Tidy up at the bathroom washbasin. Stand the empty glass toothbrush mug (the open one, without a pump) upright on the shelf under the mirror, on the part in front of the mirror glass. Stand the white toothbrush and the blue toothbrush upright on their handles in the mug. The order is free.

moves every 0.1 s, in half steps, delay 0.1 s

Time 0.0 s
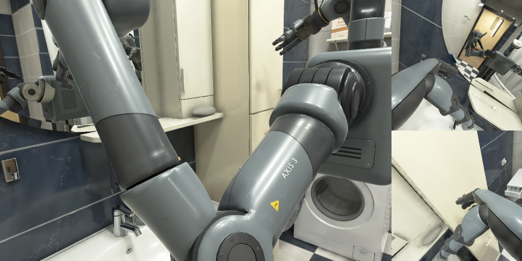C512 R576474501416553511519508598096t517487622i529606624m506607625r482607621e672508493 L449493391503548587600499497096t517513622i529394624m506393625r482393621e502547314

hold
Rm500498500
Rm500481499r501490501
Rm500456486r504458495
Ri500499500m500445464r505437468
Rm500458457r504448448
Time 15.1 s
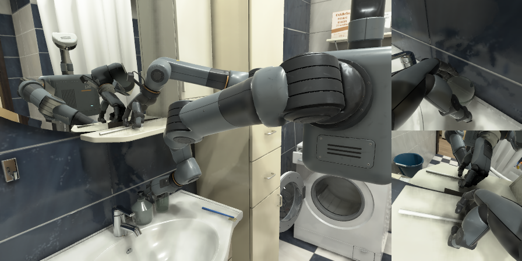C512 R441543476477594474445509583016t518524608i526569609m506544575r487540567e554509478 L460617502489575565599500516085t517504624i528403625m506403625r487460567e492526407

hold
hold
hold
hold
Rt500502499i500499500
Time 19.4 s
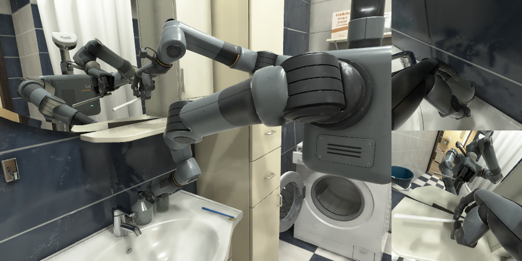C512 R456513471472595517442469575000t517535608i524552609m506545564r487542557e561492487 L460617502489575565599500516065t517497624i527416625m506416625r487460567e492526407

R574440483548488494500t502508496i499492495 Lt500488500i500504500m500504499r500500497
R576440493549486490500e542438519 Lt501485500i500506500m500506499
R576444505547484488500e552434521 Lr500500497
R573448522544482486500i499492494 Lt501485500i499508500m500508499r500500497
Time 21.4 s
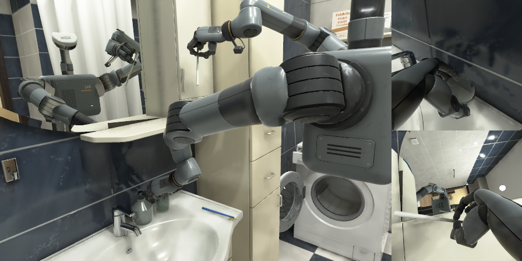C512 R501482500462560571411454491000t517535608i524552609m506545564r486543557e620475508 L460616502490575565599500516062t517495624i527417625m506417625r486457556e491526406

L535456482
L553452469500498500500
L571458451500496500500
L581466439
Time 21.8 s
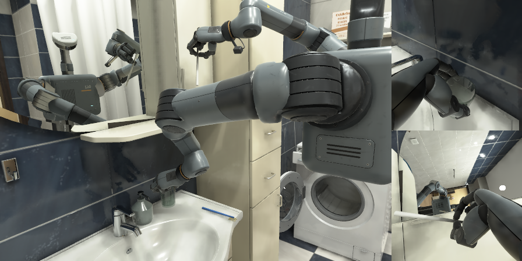C512 R501482500462560571411454491000t517535608i524552609m506545564r487542557e620475508 L471607495488575565598500518062t517495624i527417625m506417625r486457556e485517402

L584466433500498500500
L579462430500496500500
L567448432500496500500
L558434433500496500500
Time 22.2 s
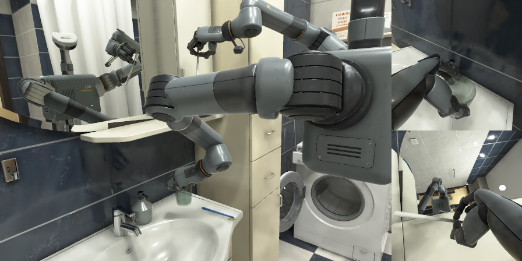C512 R501482500462560571411454491000t517535608i524552609m506545564r487542557e620475508 L487598480487575565598500520062t517495624i527417625m506417625r486457556e481509397

L542418438
L527406445500498498500
L512398453500496498500
L503394461
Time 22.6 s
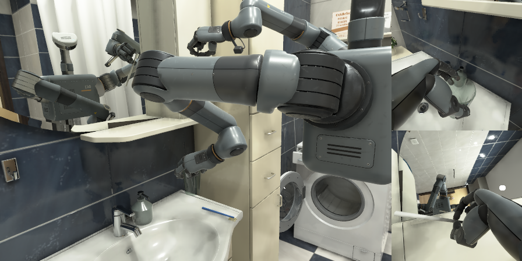C512 R501482500462560571412454491000t517535608i524552609m506545564r487542557e620475508 L493578468486575565598500522062t517495624i527417625m506417625r486457556e478495388

L494394466
L489392469498498500500t502485500
L483390472
L478390475
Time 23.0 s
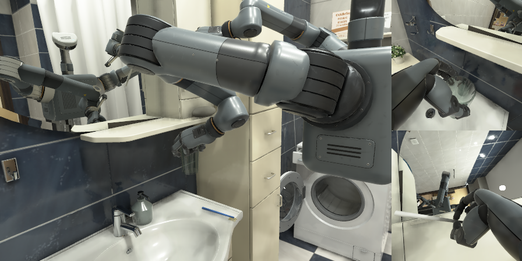C512 R501482500462560571412454491000t518535608i524552609m506545564r487542557e620475508 L491555462485575564597500523062t517495624i527417625m506417625r486457556e477481374

L472390480e513444423
L469390483
L463392488
L456396493
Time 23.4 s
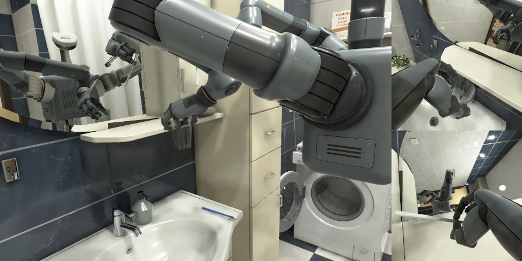C512 R501482500462559571412454491000t518535608i524552609m506545564r487542557e620475508 L484532458485575564597500523062t517495624i527417625m506417625r486457556e480472357

L448400503
L437408513500502500500
L425426527
L416444541502502500500
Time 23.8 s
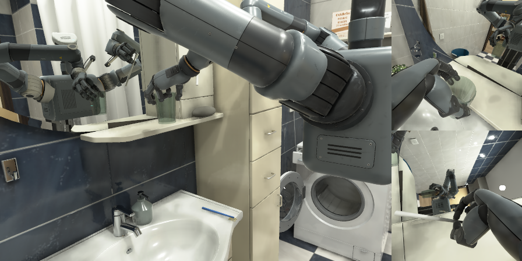C512 R501482500462559571412454491000t518535608i524552609m506545564r487542557e620475508 L471513461485576564598500522062t517495624i527417625m506417625r486457556e482470350

L413472551e495502529
L416500557e493506542
L435526548e491512540
L457548532
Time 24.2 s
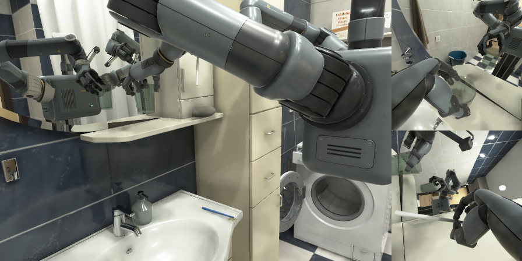C512 R501482500462560571411454491000t518535608i524552609m506545564r487542557e620475508 L453512472486575564598499521062t517495624i527417625m506417625r486457556e481471358

L479552518
L491546508
L498528502
L502510500500502500500
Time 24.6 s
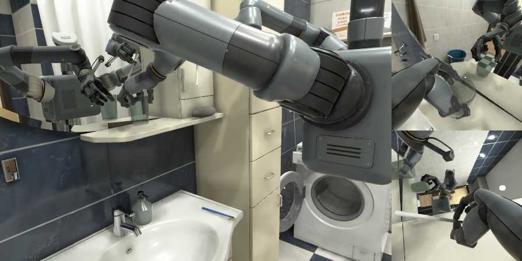C512 R501482500462560571411454491000t518535608i524552609m506545564r487542557e620475508 L450521475486575565598500522062t517495624i527417625m506417625r486457556e479475361

hold
hold
hold
L500504500
L500508500
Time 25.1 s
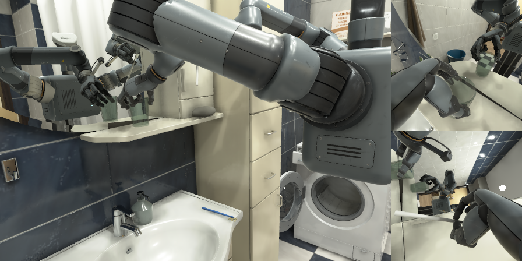C512 R501482500462560571411454491000t518535608i524552609m506545564r487542557e620475508 L450521475487575565598500521062t517495624i527417625m506417625r486457556e479475361

L500510500
L502510500
L502510500
L502510500
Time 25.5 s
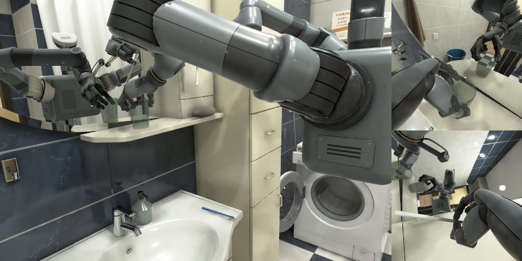C512 R501482500462560571411454491000t518535608i524552609m506545564r487542557e620475508 L450523475487575565598500521062t517495624i527417625m506417625r486457556e479475361

L500498498
hold
L498498500
hold
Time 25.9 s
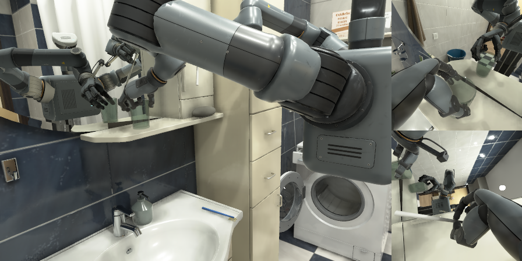C512 R501482500462560571411454491000t518535608i524552609m506545564r487542557e620475508 L450523475487575565598500521062t518495624i527417625m506417624r486457556e479475361

hold
hold
Lt500492500i500504500m500503500
Lt501500500i500501500m500501500
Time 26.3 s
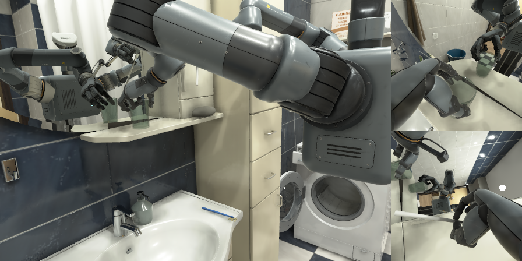C512 R501482500462560571411454491000t518535608i524552609m506545564r487542557e620475508 L450523475487575565598500521064t518497624i527417625m506417625r486457556e479475361

Lt500501500i500499500m500499500
Lt500501500i500498500m500498500
Lt500501500i500497500m500497500
Lt500502500i500497500m500497500
Lt500509500i501489500m500488500r500502504
Lt500509500r500501505
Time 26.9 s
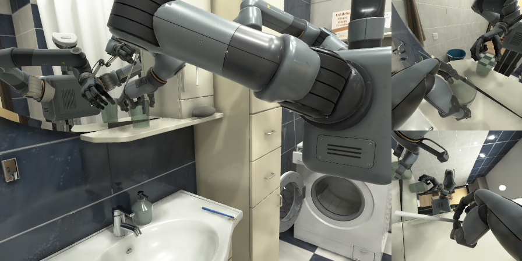C512 R501482500462559571412454491000t518535608i524552609m506545564r487542557e620475508 L450523475487575565598500521073t517501624i527411625m506411625r486457557e479475361

Lt500505500r500501505
Lt500498500r500501506
hold
L502498498r500501504
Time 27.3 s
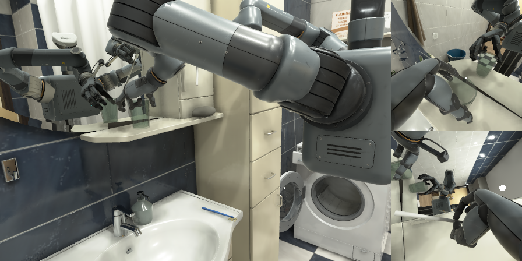C512 R501482500462560571411454491000t518535608i524552609m506545564r487542557e620475508 L450523475487575565598499521084t518504624i528404625m506403625r487459564e479475361

L502496498
L502496498
L501492494r500500501
L502484487
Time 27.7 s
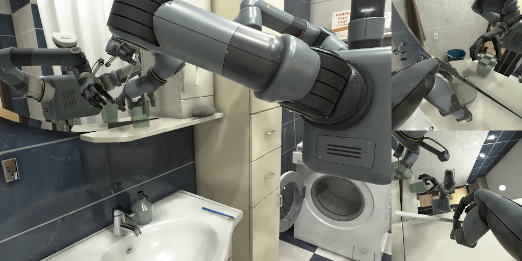C512 R501482500462560571411454491000t518535608i524552609m506545564r487542557e620475508 L450522474487575565598500521083t517503624i528404625m506403625r487460566e479475360

R493494493500502500500 L504470477
R479482481498504498500 L506458466
R460474470495508497500 L506450452498500500500
R443474463493514493500 L501448433
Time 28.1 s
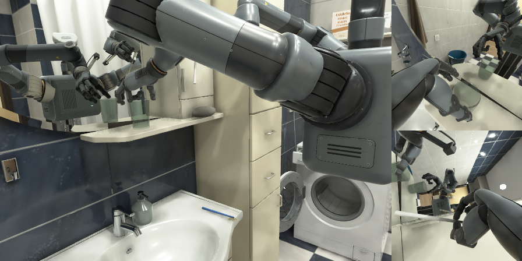C512 R497479498465561571411455495000t518535608i524552609m506545564r487542557e612473507 L452514467486575564598500521083t517503624i528404625m506403625r487459567e480473353

R433480463495518493500 L491454414498500498500
R427482466497518492500i499495497 L485464399498500498500
R426488470501518492500t501505498i499494496 L481474390t499500500
R427494474507518493500t501506498r500501500 L481480388498500498500
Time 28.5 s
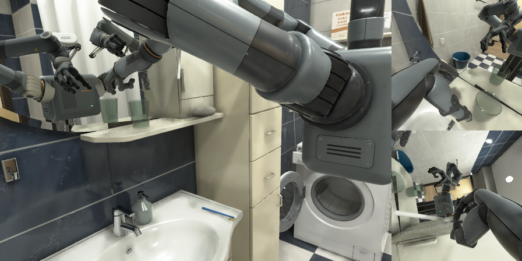C512 R482475491479565573408461508000t518535608i524552609m506545564r487542557e590467499 L449505446486576563598500521083t517503624i528404625m506403625r487459567e486475333

R427500478511518494500i499493495m500500499 L479484388
R426504480515516495500t502507497i500492494r500501499 L477484388
R424510481520514497500t502508497i499491494 L477486390498502498500
R424514481524512498500e427498419 L480488394
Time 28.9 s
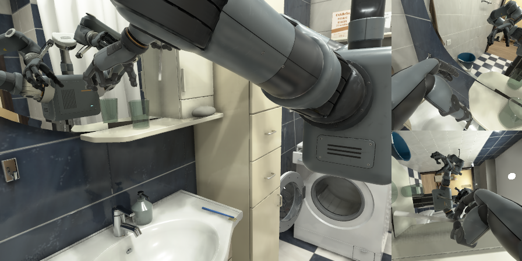C512 R466476486492558581408464516000t517535608i524552609m506545564r486543557e572465484 L444502422487577563598500521083t517503624i528404625m506403625r487459567e497481312

R428518482526510498500e438494411 L482488404
R434522483524508500500e447500414 L486490415
R451526488520506501500 L489494433502500500500e542528462
R473530496513502502500 L491496449
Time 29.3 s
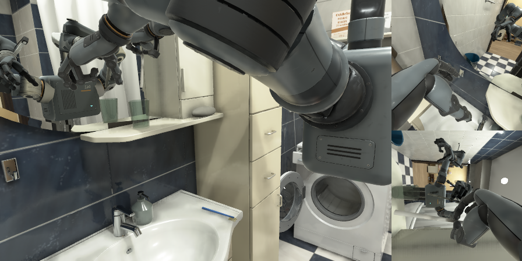C512 R453480483499543590409462517000t517535608i524552609m506545564r486543556e560466466 L441500404487577563598499521083t517503624i528404625m506403625r487459567e509487301

R489526504 L497496470
Rt502505498i500493495 L500498490
Rt502503499i500495497
R502500502r500499501
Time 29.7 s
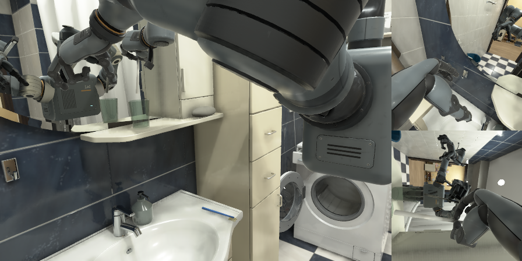C512 R451483483498541591409461516000t518535608i524552609m506545564r486543556e558467465 L440499400487577563598499520083t517503624i528404625m506403625r487459567e512489299

Rt501503499m500500501
R500500498502500500500
hold
L500500500
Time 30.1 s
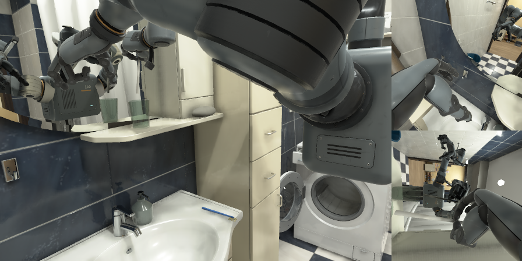C512 R451483483498541591409461516000t518535608i524552609m506545564r487542557e558467465 L440499399487577563598499520083t517503624i528404625m506403625r487459567e512489299

hold
hold
hold
L500500498
R500502498
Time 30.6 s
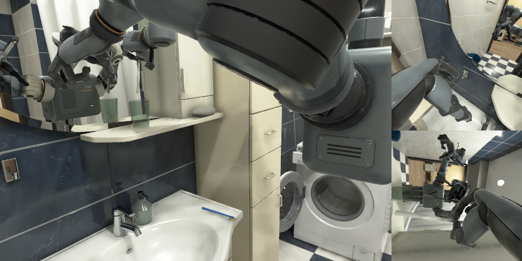C512 R451483483498541591409461516000t518535608i524552609m506545564r487542557e558467465 L440499399487577563598499521083t517503624i528404625m506403625r487459567e512489299

R502516500500498498500
R505534503499498496500
R505548505497498496500
R505558503493498497500
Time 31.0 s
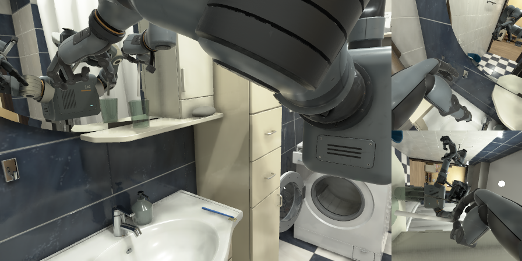C512 R452488483498541591408463515000t518535608i524552609m506545564r487542557e559469467 L440499399487577563598499521083t517503624i528404625m506403625r487459567e512489299

R505562503492500499500
R503562504492500501500
R502556502494500501500
R503550504494500501500
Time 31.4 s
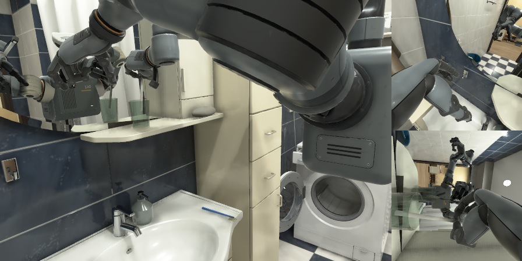C512 R452502484497546589408464516000t518535608i524552609m506545564r487542557e558472470 L440499399487577563598499520083t517503624i528404625m506403625r487459567e512489299

R502542502494500501500
R502536502
R502528502496500501500
R502518502
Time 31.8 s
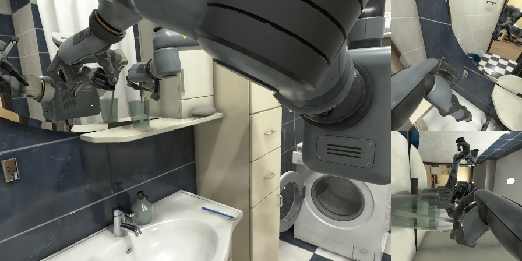C512 R453511484497549587408464517000t518535608i524552609m506545564r487542557e557475472 L440499399487577563598499520083t517503624i528404625m506403625r487459567e512489299

R500508500
hold
hold
R502500500t501503499i500496497
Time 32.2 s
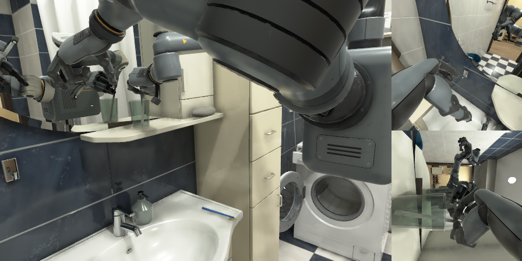C512 R453512484497550587408464518000t518535608i524552609m506545564r487542557e557476472 L440499399487577563598499520083t517503624i528404625m506403625r487459567e512489299

R502498500t500501500i500499499
R502498498t500499500i500501500
R501494496t500498500i500501500
R502486487t500498500i500502500
R506474479t500497500i500503500
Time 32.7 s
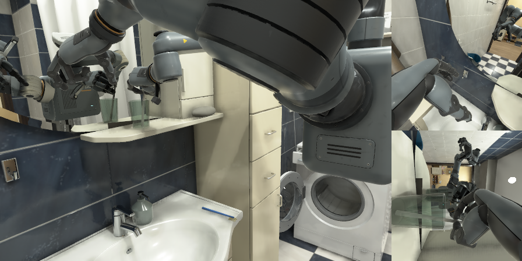C512 R453512483497550587408464518000t517533608i524553609m506545564r487542557e557475472 L440499399487577563598499520083t517503624i528404625m506403625r487459567e512489299

R514464465494504503500t500494500i501509500m500499504r500499503
R525460455489510508500t500489500i501514500m500499507r500498506
R550480449484516513500t500490499i501516500m500499507r500498506e508484497
R579508450480522516500t500492500m500500506r500499506e512488512
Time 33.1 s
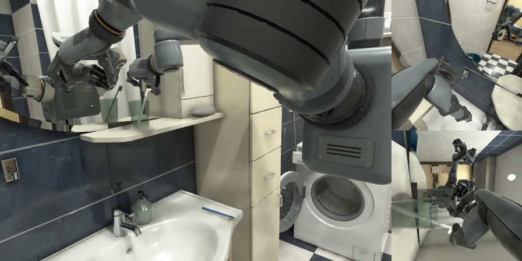C512 R457504475499554584411461524013t517525608i526564609m506544570r487541561e559471470 L440499399487577563598499520083t517503624i528404625m506403625r487459567e512489299

R593534462479528518500t500497500e515488516
R597554471475534522500t500499500e514482508 L502498502
R592572482476540524500m500500501r500500501e509480494
R583582490476542524500m500500501e505478483
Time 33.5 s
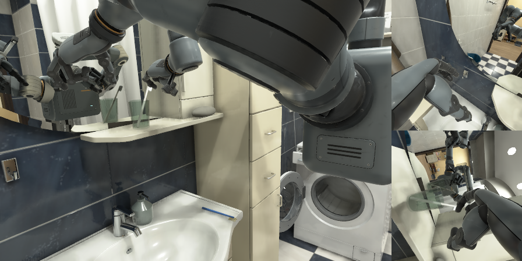C512 R477514467505569573425455548022t517520608i526572609m506544574r487540566e562467472 L440499399487577563598499520083t517503624i528404625m506403625r487459567e512489299

R571592498476544526500e500484476
R558598506476546526500e493492473
R549600514478548528500e485502472
R542598519481548530500e482512481
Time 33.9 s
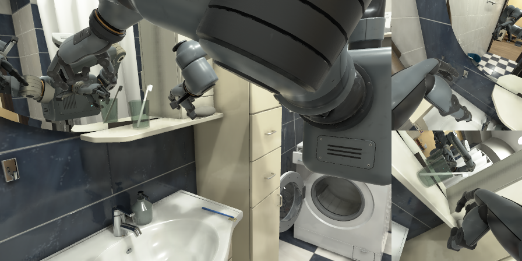C512 R492534466511582556455453576021t517520608i526572609m506544575r487540566e561465466 L440499399487576563598499520083t517503624i528404625m506403625r487459567e512489299

R538598520481548530500e480522489
R536594520483546529500e482532501
R536592518485546531500e485542517
R538592518487546533500
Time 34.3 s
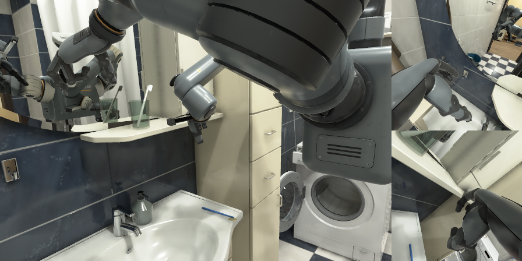C512 R500555470508591542495459591022t517520608i526572609m506544575r487540566e557472467 L440499399487577563598499521083t517503624i528404625m506403625r487459567e512489299

R538590518487546533500
R541590515488546535500
R543588515490544536500
R545588513492544536500
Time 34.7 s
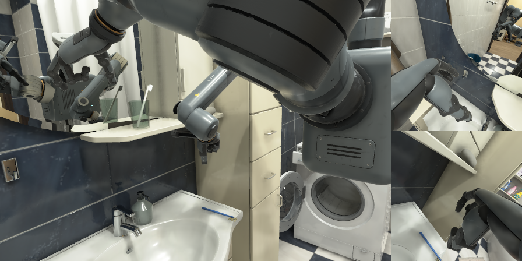C512 R508576473497595532536471589022t517520608i526572609m506544575r487540566e555484474 L440499399487577563598499520083t517503624i528404625m506403625r487459567e512489299

R545590513492544536500
R546592510492542538500e511560541
R547596512495540539500e513564538
R545596513495540539500e514560532
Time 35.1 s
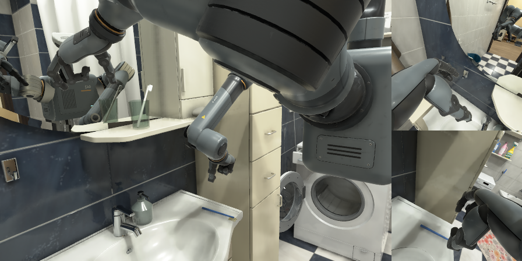C512 R518596476480593530568491573021t517520608i526572609m506544575r487540566e557496482 L440499399487577563598499521083t517503624i528404625m506403625r487459567e512489299

R539592512496536535500e512558524
R530584509495530531500
R519568507496522525500
R511552506499514516500
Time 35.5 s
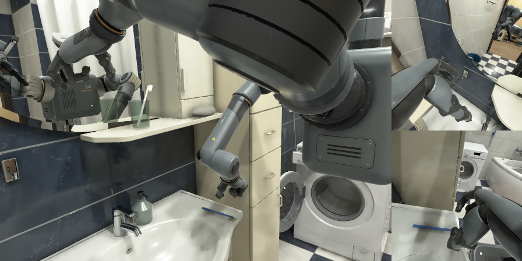C512 R525615478465587534584512553021t517520608i526572609m506544575r487540566e559508486 L440499399487577563598499520083t517503624i528404625m506403625r487459567e512489299

R505528505499508508500 L500500500
R502508502
hold
hold
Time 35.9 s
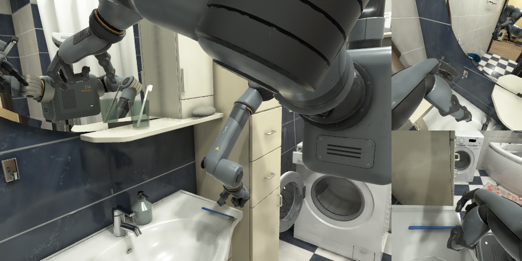C512 R526620479462586536585517549022t517520608i526572609m506544575r487540566e560511487 L440499399487577563598499520083t517503624i528404625m506403625r487459567e512489299

hold
Rt500498503i500503505
Rt500490511i501513513
Rt500478515i502525514
Rt500473511i502528508
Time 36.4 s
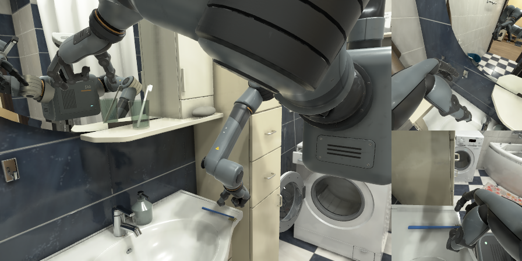C512 R526620479462586535585517549039t517510619i527587622m506544575r487540566e560511487 L440499399487577563598499520083t517503624i528404625m506403625r487459567e512489299

Rt500477504i502518502
Ri501507499
hold
Ri500501500
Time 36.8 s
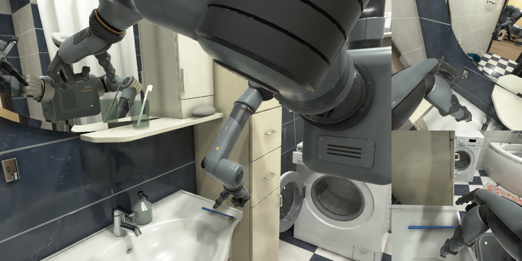C512 R526620479462586535585517549071t517488622i529606624m506544575r487540566e560511487 L440499399487577563598499520083t517503624i528404625m506403625r487459567e512489299

Rt500499500
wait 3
R498504502500500502500t500503501i500497501
R497510505t500508502i499491502
R497512505500502502500t500511501i499488501
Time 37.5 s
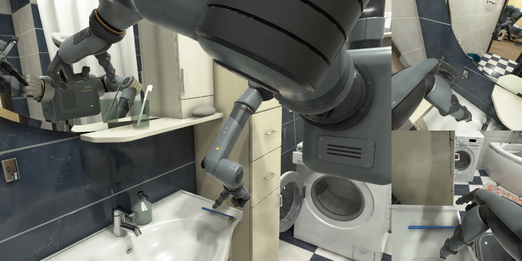C512 R525620479462585536585518549069t517489622i529604624m506544575r487540566e560511486 L440499399487577563598499520083t517503624i528404625m506403625r487459567e512489299

R497512505t500510501i499487500
R497512505498502502500t500512500i499490500
R496512503499502504500t500512500i499489500
R496512503501504504500t500511500i499488500
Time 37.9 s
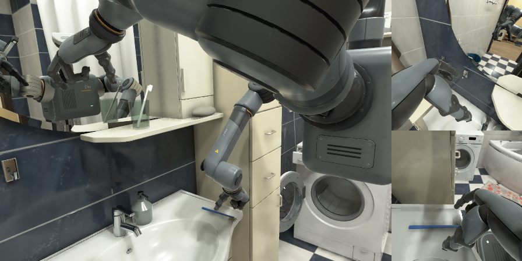C512 R525623480461585536586519548047t517503624i527588625m506544575r487540566e560513486 L440499399487577563598499521083t517503624i528404625m506403625r487459567e512489299

R498514502501504504500t500511500i499490500
R499514504499504504500t500510500i499489500
R497512505499504504500t500509500i500495500
R496512503t500503500
